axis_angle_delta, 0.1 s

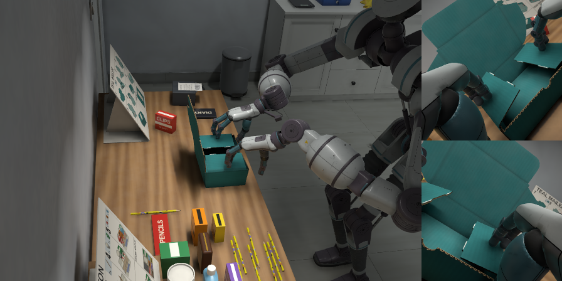R 684 -98 76, 37 -2 -93, 93 -4 37, 73, tips 21 13 153, 30 102 155, 5 111 153. L 679 125 95, 16 -8 -98, -90 39 -18, 101, tips 21 3 153, 29 -119 155, 6 -118 155. Base. Camera 1208 1431 1147, -23 -79 -56, -97 24 7

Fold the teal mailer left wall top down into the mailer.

right position: 0.1 -0.1 -0.9; rotation: 0.33 0.94 0.01 1.8; gripper: 7.0; thumb: 0.0 0.1 0.0; index: 0.0 0.0 0.0; middle: 0.0 -0.4 0.1
left position: 0.1 -1.4 -1.0; rotation: 0.52 0.27 -0.81 3.1; gripper: 10.0; thumb: 0.0 0.0 0.0; index: 0.1 0.1 0.0; middle: 0.0 0.0 0.0
base: 0.0 0.0 0.0
